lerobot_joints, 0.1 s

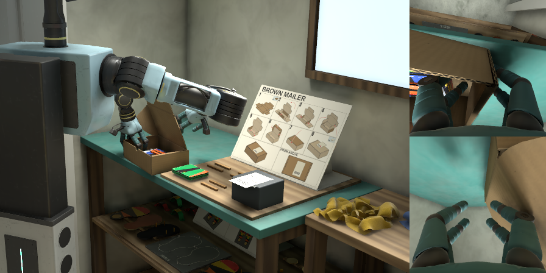R joints 49 62 -61 99 93 -39 -120, 567 -189 995, 48 60 -64, -78 62 0, 37, tips 19 -24 131, 19 29 131, -19 24 131, -19 -24 131. L joints 66 12 -84 63 63 -67 -61, 570 25 872, 20 -12 -97, 41 91 -3, 47, tips 19 27 131, 19 -37 132, -19 -26 131, -19 27 131. Torso joints 773. Base. Camera -1335 -969 1561, 90 34 -28, 35 -93 2
{"right_j1.pos": 48.9, "right_j2.pos": 61.5, "right_j3.pos": -60.7, "right_j4.pos": 98.9, "right_j5.pos": 93.2, "right_j6.pos": -38.5, "right_j7.pos": -119.9, "right_grip.pos": 33, "right_thumb_x.pos": 18.6, "right_thumb_y.pos": -24.0, "right_thumb_z.pos": 131.0, "right_index_x.pos": 18.6, "right_index_y.pos": 29.2, "right_index_z.pos": 131.2, "right_middle_x.pos": -18.6, "right_middle_y.pos": 23.8, "right_middle_z.pos": 131.2, "right_ring_x.pos": -18.6, "right_ring_y.pos": -23.8, "right_ring_z.pos": 131.2, "left_j1.pos": 65.6, "left_j2.pos": 12.4, "left_j3.pos": -84.3, "left_j4.pos": 63.3, "left_j5.pos": 63.2, "left_j6.pos": -67.1, "left_j7.pos": -60.6, "left_grip.pos": 42, "left_thumb_x.pos": 18.7, "left_thumb_y.pos": 26.6, "left_thumb_z.pos": 131.0, "left_index_x.pos": 18.6, "left_index_y.pos": -36.6, "left_index_z.pos": 131.9, "left_middle_x.pos": -18.6, "left_middle_y.pos": -26.4, "left_middle_z.pos": 131.1, "left_ring_x.pos": -18.6, "left_ring_y.pos": 26.7, "left_ring_z.pos": 130.9, "t1.pos": 772.9, "forward.pos": 0.0, "left.pos": 0.0, "turn_left.pos": 0.0}

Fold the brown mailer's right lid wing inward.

{"right_j1.pos": 45.8, "right_j2.pos": 66.7, "right_j3.pos": -58.6, "right_j4.pos": 100.4, "right_j5.pos": 99.4, "right_j6.pos": -38.0, "right_j7.pos": -125.9, "right_grip.pos": 37, "right_thumb_x.pos": 18.7, "right_thumb_y.pos": -25.2, "right_thumb_z.pos": 131.2, "right_index_x.pos": 18.6, "right_index_y.pos": 32.2, "right_index_z.pos": 130.8, "right_middle_x.pos": -18.6, "right_middle_y.pos": 25.1, "right_middle_z.pos": 131.3, "right_ring_x.pos": -18.6, "right_ring_y.pos": -25.1, "right_ring_z.pos": 131.1, "left_j1.pos": 64.9, "left_j2.pos": 11.4, "left_j3.pos": -85.6, "left_j4.pos": 62.2, "left_j5.pos": 61.1, "left_j6.pos": -65.8, "left_j7.pos": -59.2, "left_grip.pos": 54, "left_thumb_x.pos": 18.7, "left_thumb_y.pos": 26.5, "left_thumb_z.pos": 131.0, "left_index_x.pos": 18.6, "left_index_y.pos": -48.6, "left_index_z.pos": 133.9, "left_middle_x.pos": -18.6, "left_middle_y.pos": -26.8, "left_middle_z.pos": 131.2, "left_ring_x.pos": -18.6, "left_ring_y.pos": 26.9, "left_ring_z.pos": 130.9, "t1.pos": 771.9, "forward.pos": -0.1, "left.pos": 0.1, "turn_left.pos": 0.0}
